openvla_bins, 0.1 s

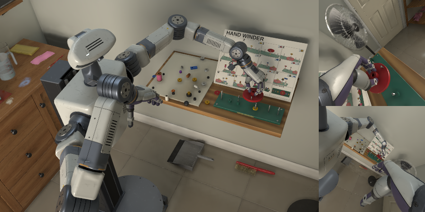R -60 20 1032, 8 71 70, 53 -63 57, 96, tips 15 -12 123, 21 106 124, 4 106 125, -13 107 122, -28 104 102. L 464 -72 1549, 10 73 67, -78 -36 51, 17, tips 16 -29 124, 24 -62 126, 6 -62 125, -10 -43 56, -22 -42 51. Base. Camera 1186, -9 -71 -70

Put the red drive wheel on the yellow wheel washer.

128 128 128 128 128 128 255 128 128 128 128 128 128 128 128 128 128 128 128 128 128 128 131 134 129 129 129 128 6 128 128 128 128 128 128 128 128 128 128 128 128 128 128 128 128 128 128
